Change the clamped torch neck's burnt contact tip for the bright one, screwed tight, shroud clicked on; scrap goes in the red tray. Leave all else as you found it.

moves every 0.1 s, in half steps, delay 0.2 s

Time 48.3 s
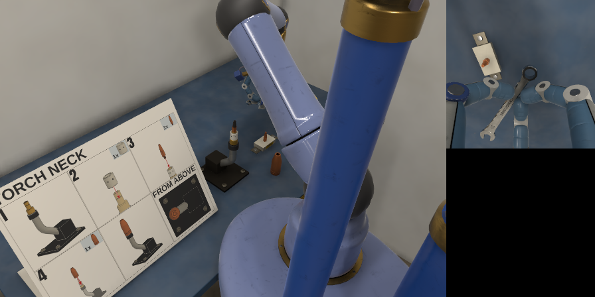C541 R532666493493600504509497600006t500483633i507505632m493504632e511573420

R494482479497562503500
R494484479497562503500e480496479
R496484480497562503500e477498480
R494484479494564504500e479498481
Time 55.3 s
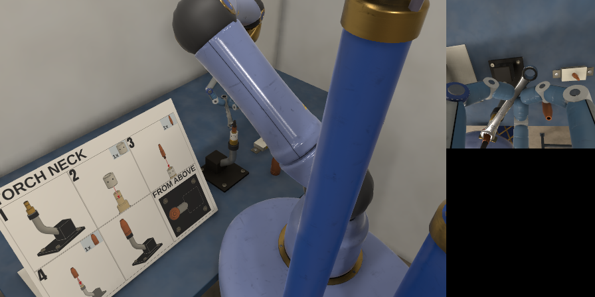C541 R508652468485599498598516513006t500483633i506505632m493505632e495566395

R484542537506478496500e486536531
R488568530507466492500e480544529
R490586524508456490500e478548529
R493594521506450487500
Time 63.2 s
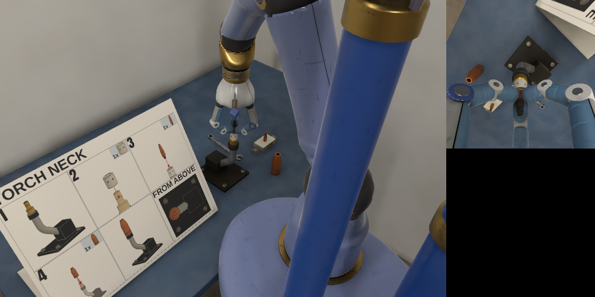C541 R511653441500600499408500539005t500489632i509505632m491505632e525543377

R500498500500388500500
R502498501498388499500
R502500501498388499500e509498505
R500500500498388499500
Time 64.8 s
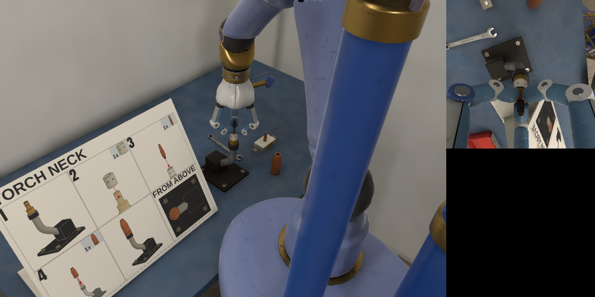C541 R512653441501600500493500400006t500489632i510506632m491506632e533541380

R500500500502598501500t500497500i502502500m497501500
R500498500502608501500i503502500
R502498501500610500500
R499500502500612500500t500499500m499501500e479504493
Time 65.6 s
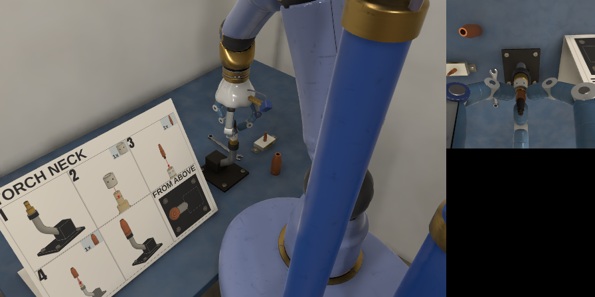C541 R511653441500600500401500485015t500484632i514508633m487508632e528542378

R500500500502612501500e469508486
R502500501502612501500
R500500500500610500500
R500500500500608500500e455518483
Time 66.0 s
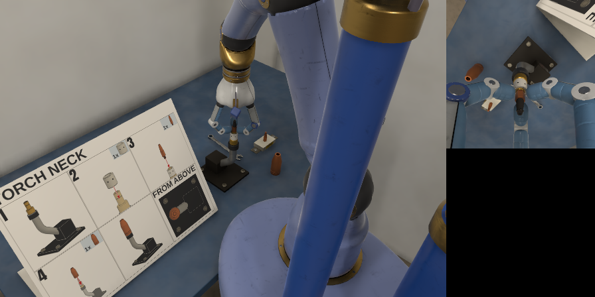C541 R511653441500600500422500562016t500484632i514508633m486509632e522544375

R500500500502610501500
R500500500502610501500
R501500498502610501500e441530481
R500500500502610501500
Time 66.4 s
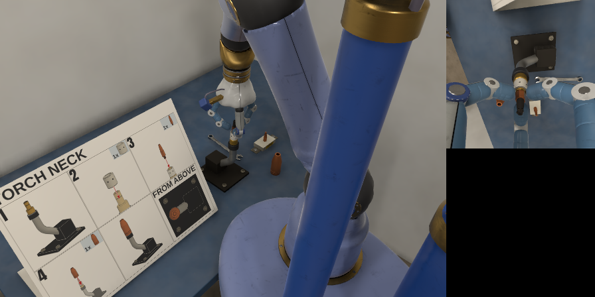C541 R511653441500600500493500600016t500484632i514508633m486509632e513547372

R500500500502610501500
R502500501500610500500e441546487
R502500501500610500500
R500500500502610501500
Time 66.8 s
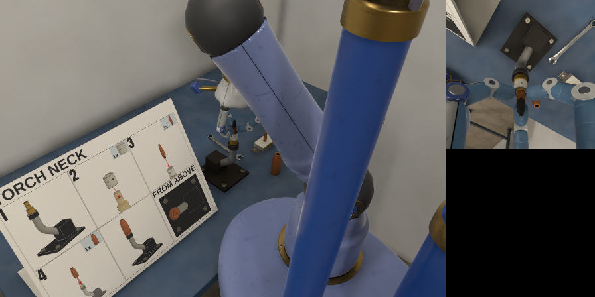C541 R511653441500600501568500574016t500484632i514508633m486509632e501554368

R501500498502610501500
R501502498500610500500e449554496
R500502500500602500500
R500500500500566500500
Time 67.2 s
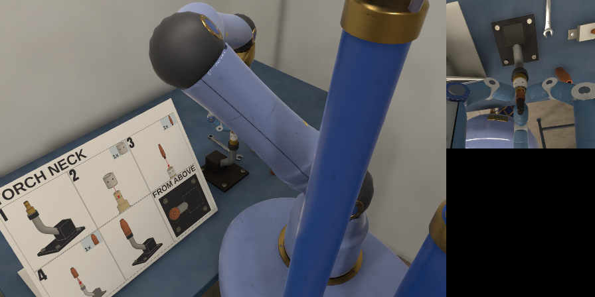C541 R512653441500600501600500491016t500484632i514508633m486509632e487568366

R500500500500524500500
hold
R500500500
R502500501500498500500t500502500i498498500m502498500
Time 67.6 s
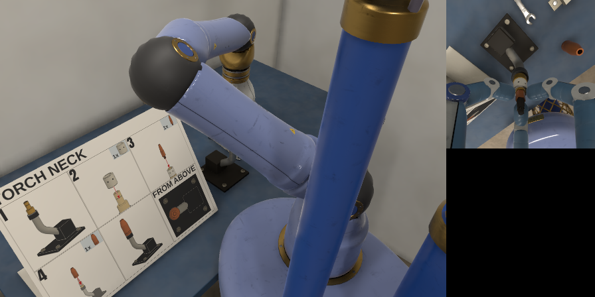C541 R511653441500600500588500452016t500484632i514508633m486509632e483572366

R502500501500494500500t500505500i496497500m504497500
R500500500500488500500
R500498500500472500500t500504500i495498500m504498500
R501498498500452500500t500499500i495498500m504498500
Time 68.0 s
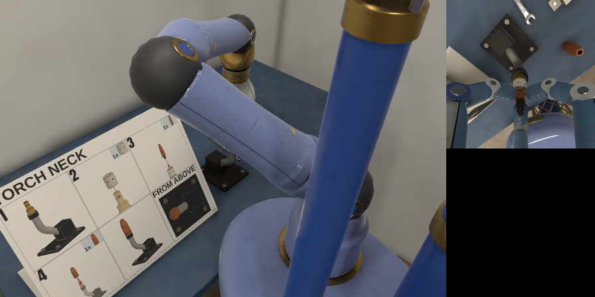C541 R512653441500600500589500454012t500486632i513507633m488507632e483571366

R500498500500424500500t500501499i498499498m502499499e527466500
R500500500498402499500t500503498i496498496m504498497
R500500500498392499500t500506496i494496493m506497494
R500498500498388499500
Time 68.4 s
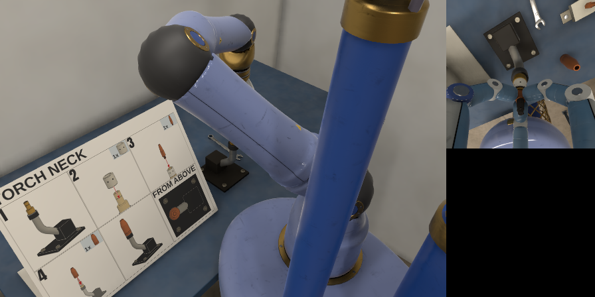C541 R511653441500600501599500488007t500487633i510506634m490506633e487567366

R500498500500390500500i494496495e554454507
R500496500500388500500i494496496
R500496500498390499500t500504498m505496496
R500498500498388499500e558464517
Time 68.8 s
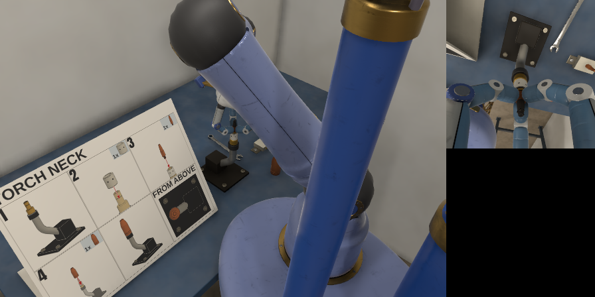C541 R511653441500600500577500564005t500489632i510505632m491506631e498556368

R500496500498390499500
R500496500498390499500
R500498500497390501500e551478517
R500498500497388501500
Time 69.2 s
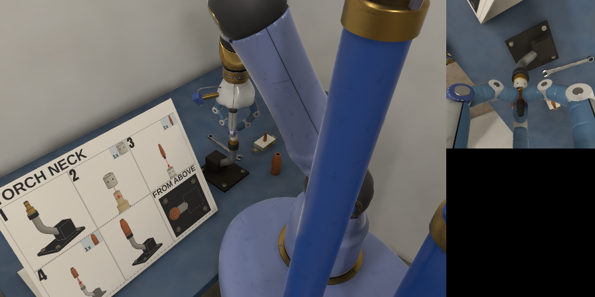C541 R511653441500600500505500600006t500489632i510505632m490505632e511548371

R500498500500390500500
R500498500500390500500
R500498500498390499500e526492511
R500498500498390499500
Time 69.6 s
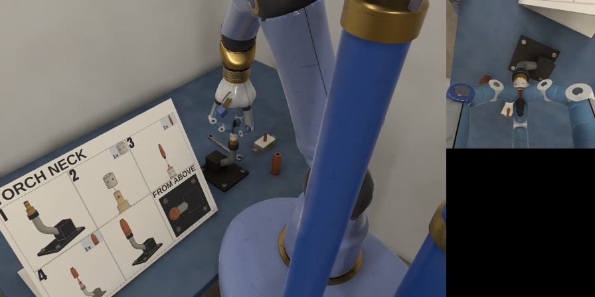C541 R511653441499600500430500572005t500489632i509505632m490505632e522544375

R500498500498390499500
R500498500498390499500
R500498500500390500500e513496504
R500500500500390500500
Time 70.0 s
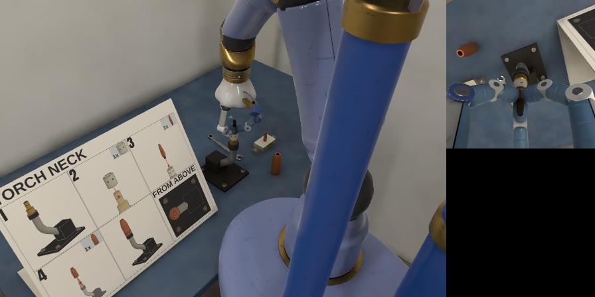C541 R511653441500600499400500498005t500489632i509505632m490505632e527542378

R500500500498390499500
R500498500498390499500
R500498500500390500500
R500500500500398500500
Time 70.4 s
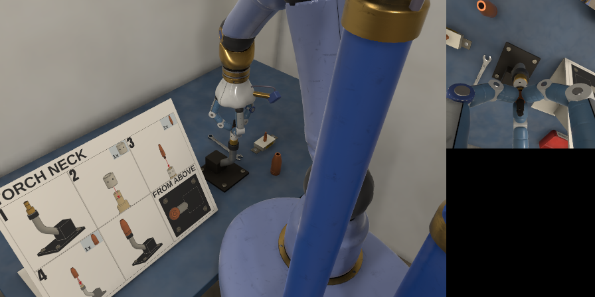C541 R511653441500600500433500426005t500489632i510505632m491505631e530542379

R500500500498436499500
R500498500500476500500
R500498500500496500500
hold
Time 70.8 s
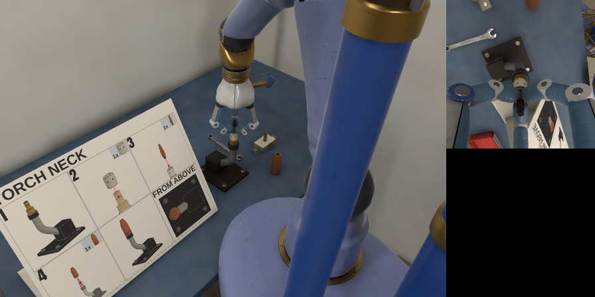C541 R512653441501600500495500400005t500489632i510505632m491505631e533541380

hold
R500500500500504500500t500503498i496497497m503498498
R500500500500512500500t500501499i498499499m501499499
R500498500500528500500t500499500i501500500m499500500
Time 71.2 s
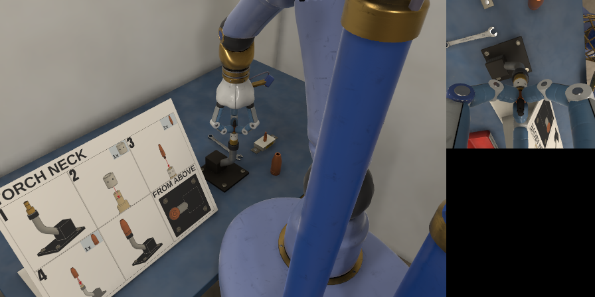C541 R512653441501600500497500400005t500489632i510505632m491505631e533541380

R500500500500550500500t500499500i501501500m499500500e491502495
R500500500502576501500t500498500i502501500m498501500
R500500500502598501500t500497500i502502500m498501500
R500500500500610500500t500497500i502502500m497501500
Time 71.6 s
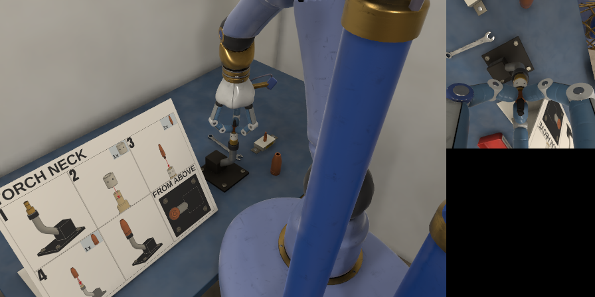C541 R512653441501600500476500403008t500488632i511505633m490506632e532541380

R500500500500612500500e481502494
R500498500502610501500i502501500
R500498500502610501500m499501500
R500500500500610500500
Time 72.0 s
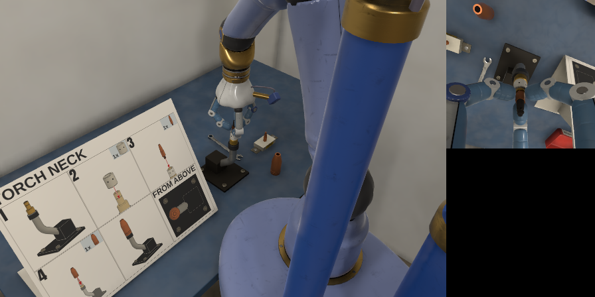C541 R511653441500600499415500447014t500484632i513507633m487507632e530542379

R499500502500610500500e474506489
R500500500502612501500t500499500m500501501
R501500498502610501500
R502498501502610501500e467510485
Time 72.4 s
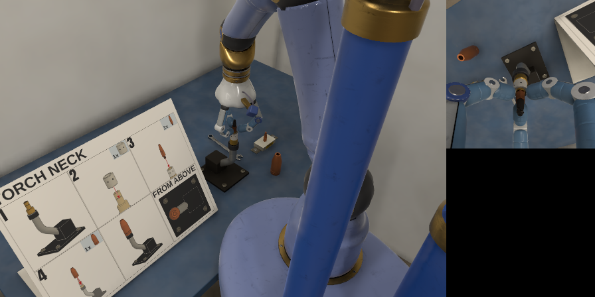C541 R511653441500600499403500526016t500484632i514508633m486508632e526543377

R502498501500610500500
R498500499502610501500
R500500500502610501500e451520482
R502500501502610501500
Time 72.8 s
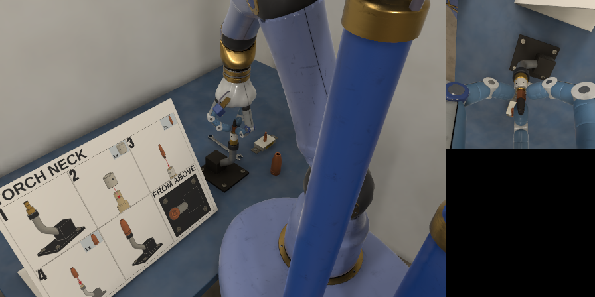C541 R512653441500600500453500588017t500483632i514508633m486509633e519545374

R500500500502610501500
R500500500502610501500e439536482
R500500500500610500500
R500500500500610500500
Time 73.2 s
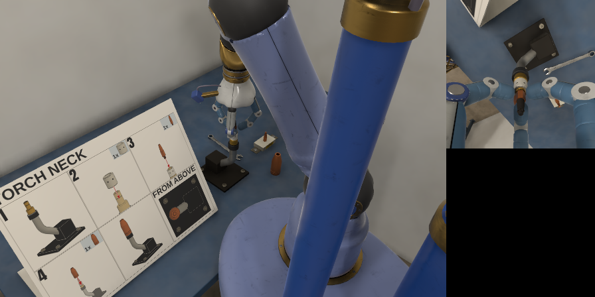C541 R512653441500600500533500594017t500483632i514508633m486509633e508550370

R500500500502610501500
R501500498502610501500e445550488
R501500498502610501500
R500502500502610501500
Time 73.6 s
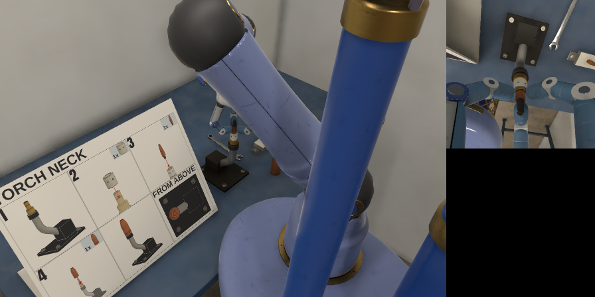C541 R511653441500600500592500540017t500483632i514508633m486509633e495559367

R500502500502602501500
R500500500500566500500
hold
hold
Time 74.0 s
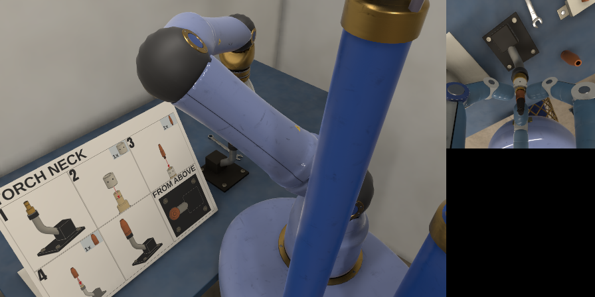C541 R511653441500600501590500457017t500483632i515508633m486509633e484571366

R502500501500500500500
hold
Rt500503500i497499500m502498500
R501500498500494500500t500505500i495498500m504497500e498502499
R500500500500488500500m504497500
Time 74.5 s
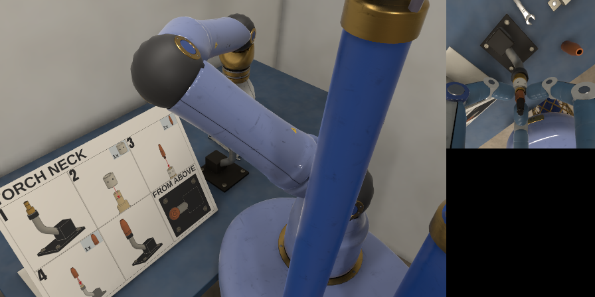C541 R512653441500600500588500453017t500483632i514508633m486509633e484571366

R500500500500472500500t500504501i495497500m505497500
R500500500500452500500t500499500i498499500m505497500
R500498500498424499500t500500499i498499498m502499498
R500500500498400499500t500503497i496497496m504498496e541456505
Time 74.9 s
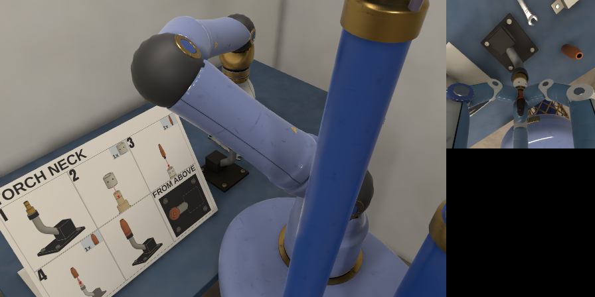C541 R511653441500600501593500462008t500488633i510506633m490506633e485570366

R500500500497390501500t500506496i493495494m506497494
R500498500500390500500
R500498500500390500500
R500498500498390499500e555458512
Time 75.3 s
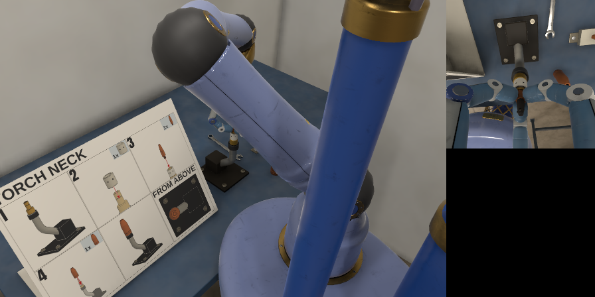C541 R512653441500600500596500528006t500488632i510506632m491505632e493561367

R500498500498390499500t500504498
R500496500498390499500
R500496500498390499500m506496496e556470516
R500498500498388499500
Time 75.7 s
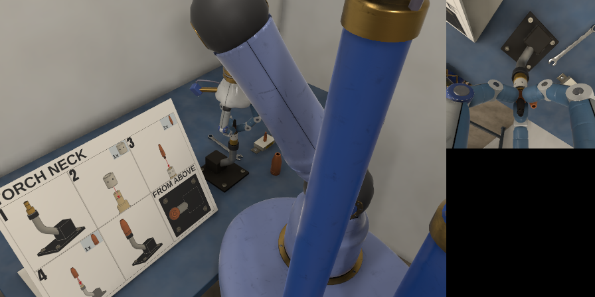C541 R512653441500600500545500589006t500489632i510506632m491505632e506551370

R498498499500388500500
R500498500498390499500e546482515
R501498498498390499500
R499498497498390499500e534490513
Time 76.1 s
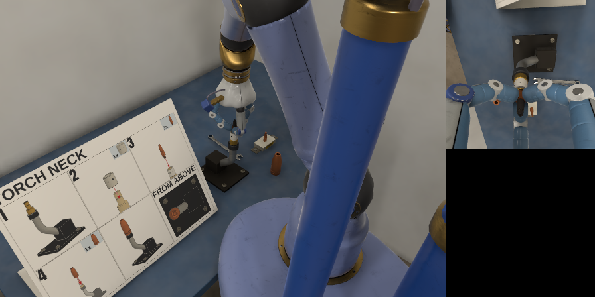C541 R512653441500600500465500594006t500489632i510505632m491505632e518545373

R501498498497388501500
R501498498498388499500
R501498498498390499500
R501500498498388499500e515496507
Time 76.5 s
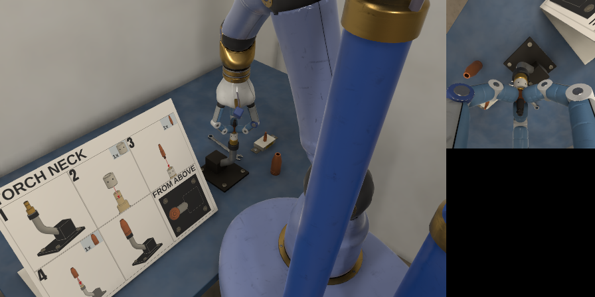C541 R511653441500600499404500529006t500488632i509505632m491505632e527543377

R501500498500390500500
R501500498500390500500
R500500500498390499500
R500500500498390499500
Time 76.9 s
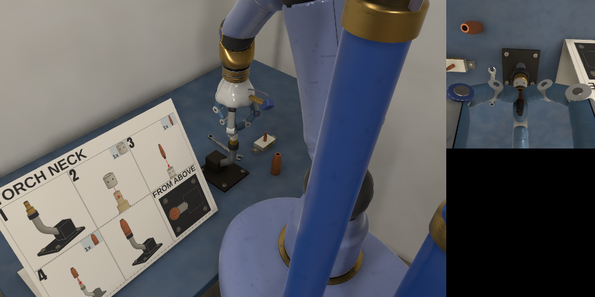C541 R511653441500600500409500458005t500488632i509505632m491505632e529542378

R500500500498388499500e508498502
R502500501500396500500
R500500500500434500500
hold
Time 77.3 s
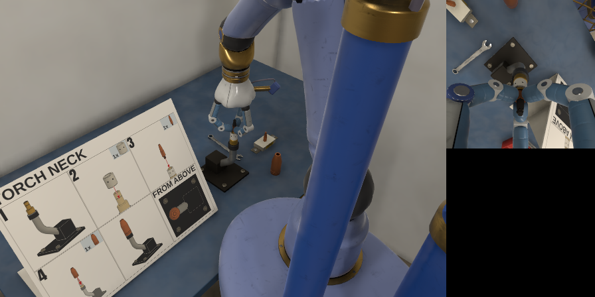C541 R511653441501600500468500405005t500488632i510505632m491505632e532541380

R500500500500496500500
hold
hold
R500500500500506500500t500503498i495497497m504497497
